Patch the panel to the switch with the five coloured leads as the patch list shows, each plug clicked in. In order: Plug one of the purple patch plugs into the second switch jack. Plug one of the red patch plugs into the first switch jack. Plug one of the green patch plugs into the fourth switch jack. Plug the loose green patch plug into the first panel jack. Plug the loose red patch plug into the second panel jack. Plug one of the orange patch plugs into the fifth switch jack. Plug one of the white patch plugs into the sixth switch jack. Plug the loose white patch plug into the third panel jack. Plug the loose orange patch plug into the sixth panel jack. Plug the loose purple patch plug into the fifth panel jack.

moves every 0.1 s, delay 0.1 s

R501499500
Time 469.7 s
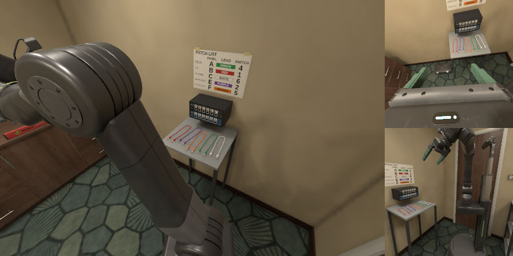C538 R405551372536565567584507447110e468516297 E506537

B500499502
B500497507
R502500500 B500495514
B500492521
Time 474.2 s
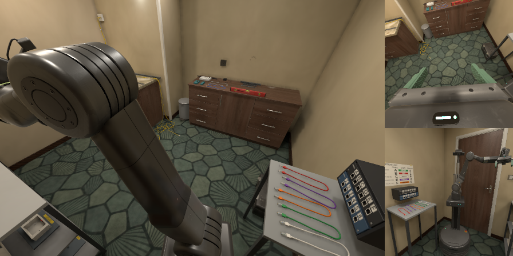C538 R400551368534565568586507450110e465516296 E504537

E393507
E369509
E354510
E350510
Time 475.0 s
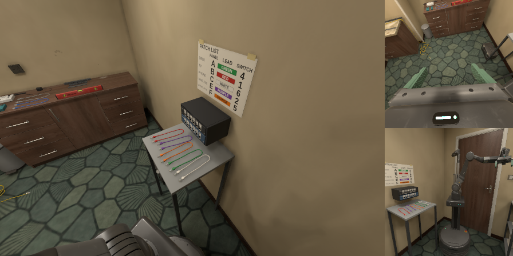C542 R329550208456565562585507552110e424514231 E442541

hold
hold
hold
hold
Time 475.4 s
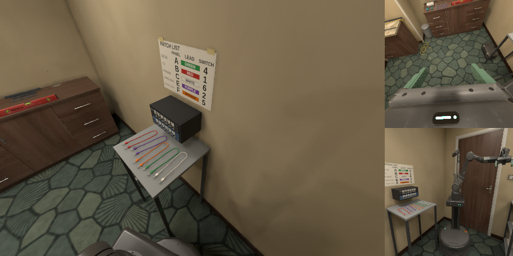C542 R335550181447565554575507565110e425514219 E433542

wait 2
R500500502
R496502508498503500500
R491505516496507501460
R483509528493512501460
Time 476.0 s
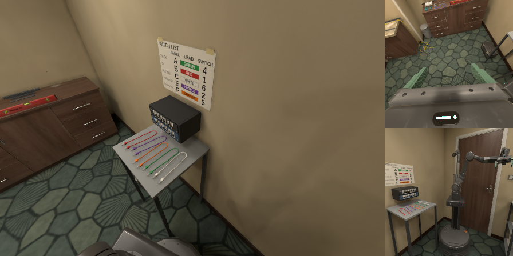C542 R334550183448566555577509563110e424514219 E433542

R476513539491518502460
R472517548489522503460
R472519552489523503460
R475519555489524503460
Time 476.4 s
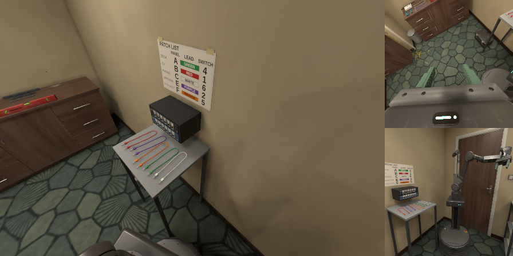C542 R323557200462573557591519536070e419514222 E433542

R477519555489525504460
R479520556490526505460
R482520557490526505500
R485520557490526504500
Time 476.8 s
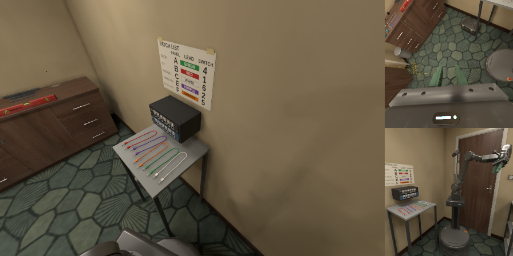C542 R314566225480580556596528495030e410516228 E433542

R488520558491526504500
R491521559492527505500
R494521559492527505500
R497521559492527505500
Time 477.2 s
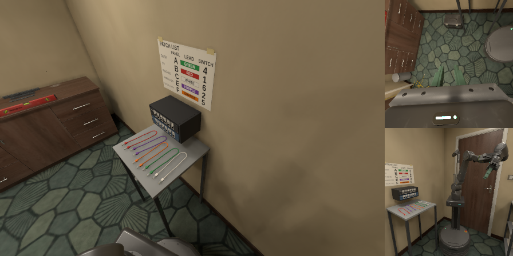C542 R309576250496587550583531454025e402517236 E433542

R500521559493528505500
R503520559494528505500
R505521559494528505500
R508521559494529505500
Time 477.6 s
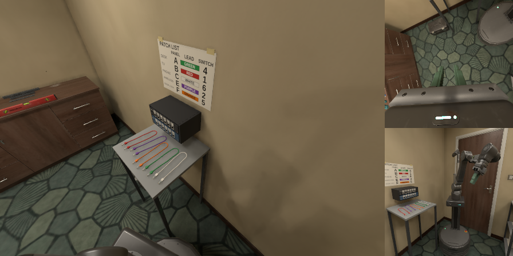C543 R309585276508592539553529421025e396519246 E433542

R510520558494529505500
R513520557494529505500
R516520557495529505500
R518520555495528504500
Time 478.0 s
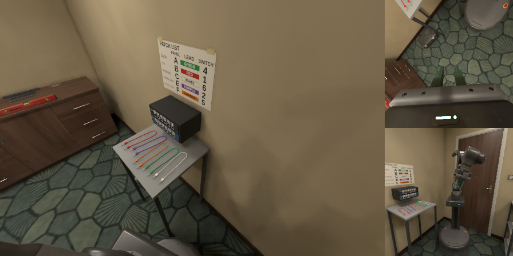C543 R314595302516596524511523403025e391522258 E433542

R520520553495528504500
R521519551496528504500
R523519549496528503500
R525519548496528503500
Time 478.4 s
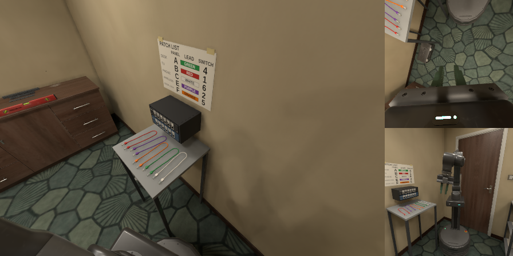C543 R322604325517598510467515407025e390525272 E433542

R527518547496528503500
R530518546496528503500
R531518545496528503500
R533518543496528503500
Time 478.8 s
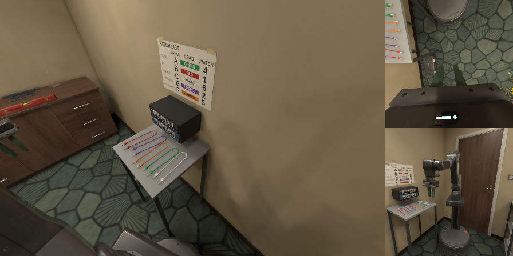C543 R335613345514599496430507429025e391528285 E433542

R535518542496528502500
R537518541496528502500
R539518539496528502500
R540517537496529502500
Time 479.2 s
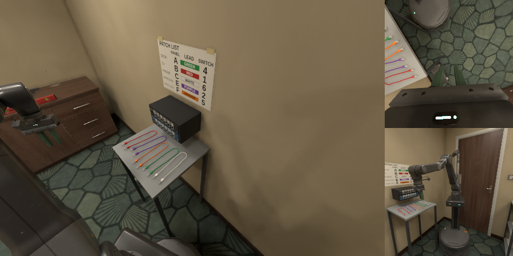C543 R351621364506599485406501465025e396532299 E433542

R542518536496529502500
R543518535496529502500
R545517533495529502500
R546517531495529502500
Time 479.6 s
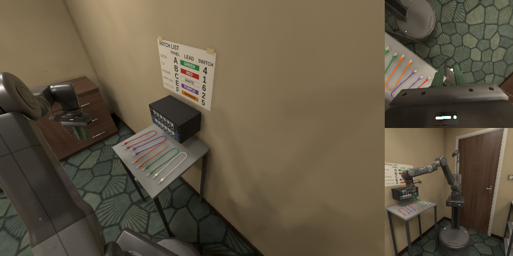C543 R369630380495597477400497509025e405535312 E433542

R548517529495529502500
R550517527494529502500
R551517525494528502500
R551517523494528502500
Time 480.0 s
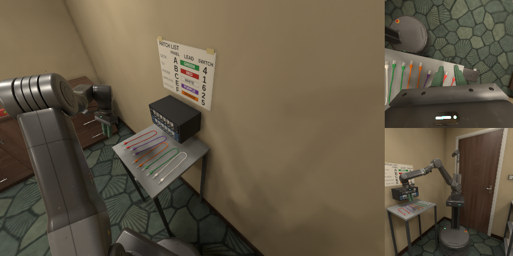C543 R391638393480595474415496552025e416540324 E433542

R550518520495527502500
R542524516496523502500
R532529511497517501500
R519535506498510500500
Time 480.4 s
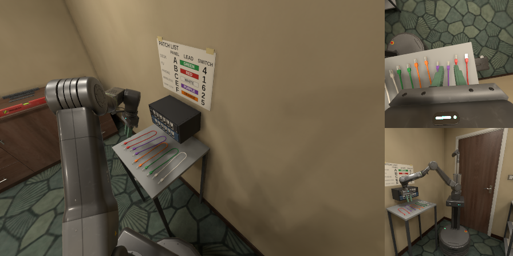C543 R410648401468592477440499580025e429545333 E433542

R508536502499504500500
R502528499500501500500
R500518499
R500508499
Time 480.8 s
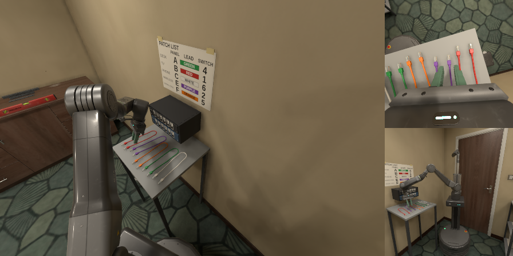C543 R414661402466591477445500584025e432552339 E433542

hold
hold
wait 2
R501498498
R501498497
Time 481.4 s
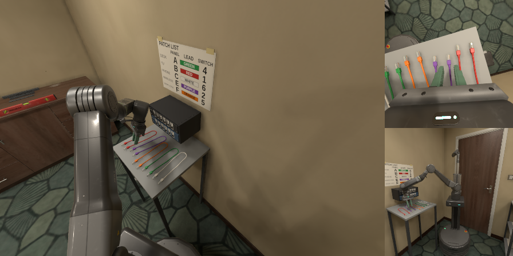C543 R414663402466591477445500584025e432554340 E433542

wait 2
R500499499
hold
R499500499
R498503498
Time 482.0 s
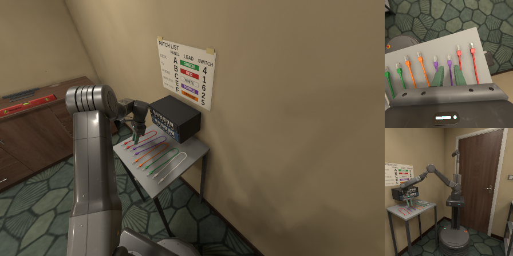C543 R414662402466591477445500584025e432553339 E433542

R497509497
R495514496
R493517496500499500500
R493518496
